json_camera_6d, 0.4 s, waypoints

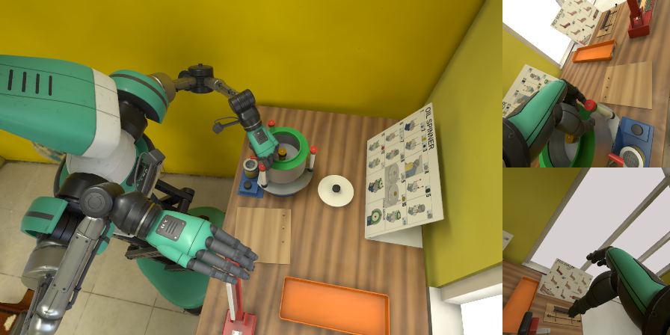R -46 151 563, 53 58 62, 76 1 -65, 96, tips 15 -12 123, 21 106 124, 4 106 125, -13 107 122, -28 104 102. L 36 -17 1047, 9 50 86, -56 -69 45, 16, tips 13 -27 124, 14 -73 126, 6 -43 74, -10 -40 67, -21 -39 60. Base. Camera 1129, -8 -50 -86
{"right": {"position": [-0.046, 0.151, 0.563], "rotation": [0.381, -0.815, 0.436, 0.758, 0.005, -0.652], "gripper": 0.096, "thumb": [0.015, -0.012, 0.123], "index": [0.021, 0.106, 0.124], "middle": [0.004, 0.106, 0.125], "ring": [-0.013, 0.107, 0.122], "little": [-0.028, 0.104, 0.102]}, "left": {"position": [0.036, -0.017, 1.047], "rotation": [-0.822, 0.526, -0.218, -0.562, -0.691, 0.454], "gripper": 0.016, "thumb": [0.013, -0.027, 0.124], "index": [0.014, -0.073, 0.126], "middle": [0.006, -0.043, 0.074], "ring": [-0.010, -0.040, 0.067], "little": [-0.021, -0.039, 0.060]}, "base": [0.000, 0.000, 0.000]}

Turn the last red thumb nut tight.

{"right": {"position": [-0.047, 0.152, 0.562], "rotation": [0.381, -0.815, 0.436, 0.758, 0.006, -0.653], "gripper": 0.096, "thumb": [0.015, -0.012, 0.123], "index": [0.021, 0.106, 0.124], "middle": [0.004, 0.106, 0.125], "ring": [-0.013, 0.107, 0.122], "little": [-0.028, 0.104, 0.102]}, "left": {"position": [0.017, 0.005, 1.036], "rotation": [-0.826, 0.515, -0.228, -0.558, -0.693, 0.456], "gripper": 0.015, "thumb": [0.014, -0.026, 0.124], "index": [0.016, -0.067, 0.125], "middle": [0.006, -0.043, 0.073], "ring": [-0.010, -0.041, 0.066], "little": [-0.022, -0.040, 0.059]}, "base": [0.000, 0.000, 0.000]}
